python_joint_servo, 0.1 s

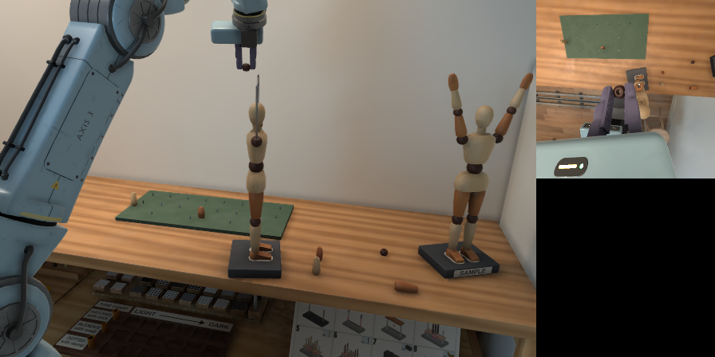R joints 21 30 4 52 -16 92 121, 658 -158 445, 41 10 -91, 24 -97 1, 17. Torso joints 468. Camera -297 -430 541, 91 22 -34, 24 -97 2
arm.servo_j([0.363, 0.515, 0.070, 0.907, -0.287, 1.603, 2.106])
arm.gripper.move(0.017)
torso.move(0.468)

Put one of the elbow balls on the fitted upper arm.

arm.servo_j([0.367, 0.528, 0.069, 0.885, -0.291, 1.617, 2.096])
arm.gripper.move(0.011)
